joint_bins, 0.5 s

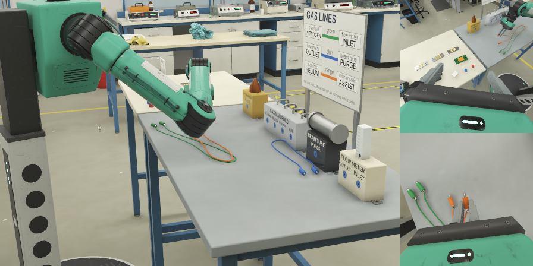R joints 42 32 -55 110 -124 85 -6, 540 -75 64, 15 34 -93, 92 -40 0, 12. L joints -21 61 60 115 111 -88 133, 417 516 364, 57 -57 -59, -79 -58 -20, 110. Torso joints 737. Base. Camera -436 -1774 602, 48 83 -30, 86 -51 -3

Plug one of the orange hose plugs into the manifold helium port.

119 142 148 142 112 138 185 0 128 128 128 128 128 128 128 255 127 128 128 128
